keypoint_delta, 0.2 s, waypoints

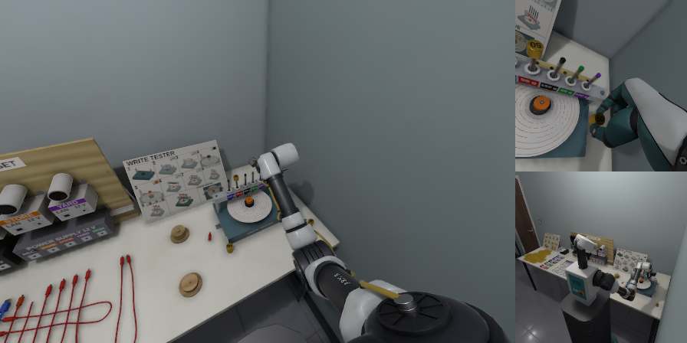R 59 524 591, 0 100 0, -13 0 99, 8, tips 15 30 124, 16 62 125, 6 45 63, -10 43 56, -22 41 51. Base. Camera 736, 0 62 78, 100 0 0

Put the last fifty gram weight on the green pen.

R442451554498500510500500493t501510497i502492498m500500500r500500500l501499501 B500500499
